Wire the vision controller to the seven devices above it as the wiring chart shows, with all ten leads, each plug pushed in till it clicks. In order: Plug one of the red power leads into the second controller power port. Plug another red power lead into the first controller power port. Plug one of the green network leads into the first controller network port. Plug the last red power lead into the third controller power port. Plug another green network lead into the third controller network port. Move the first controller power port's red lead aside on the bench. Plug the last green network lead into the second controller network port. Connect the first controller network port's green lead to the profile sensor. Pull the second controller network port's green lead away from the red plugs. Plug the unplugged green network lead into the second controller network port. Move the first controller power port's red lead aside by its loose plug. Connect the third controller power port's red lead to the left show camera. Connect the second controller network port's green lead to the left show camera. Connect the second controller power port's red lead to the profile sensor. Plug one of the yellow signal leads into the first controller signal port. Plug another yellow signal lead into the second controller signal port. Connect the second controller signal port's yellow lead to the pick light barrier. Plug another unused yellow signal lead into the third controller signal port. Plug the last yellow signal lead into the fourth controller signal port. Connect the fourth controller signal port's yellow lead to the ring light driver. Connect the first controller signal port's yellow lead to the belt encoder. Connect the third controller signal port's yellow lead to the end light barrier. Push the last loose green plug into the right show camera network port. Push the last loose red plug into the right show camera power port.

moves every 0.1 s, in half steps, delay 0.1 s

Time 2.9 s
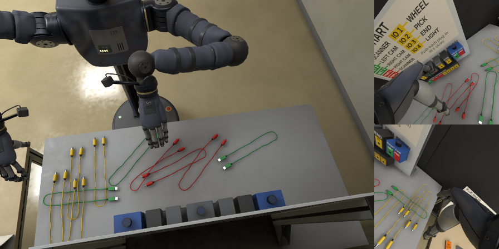C566 R365699307500600500518500402096t515488623i521606624m504606625r487607622l472604602e310621387 L473680328500600500482500598096t515512623i521394624m504394625r487393622l472396602e540652384

hold
R502504506500498500500
R503510515500496500500
R503516525500492500500
R503524535500486500500
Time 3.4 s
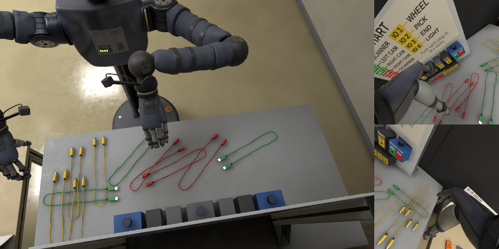C566 R365701310500600500522500402096t515488623i521606624m504606625r487607622l472604602e308623388 L473680328500600500482500598096t515512623i521394624m504394625r487393622l472396602e540652384

R505528541500484500500
R505528541500486500500
R502520530500490500500
R502508513
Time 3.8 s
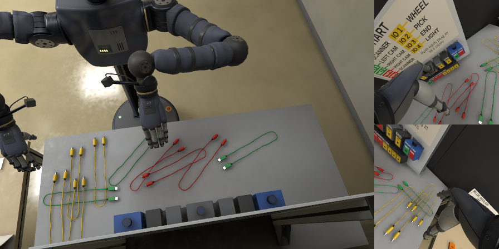C566 R366707318500600500531500405096t515488623i521606624m504606625r487607622l472604602e304627391 L473680328500600500482500598096t515512623i521394624m504394625r487393622l472396602e540652384

hold
hold
R500500500
R498494501 L500494500
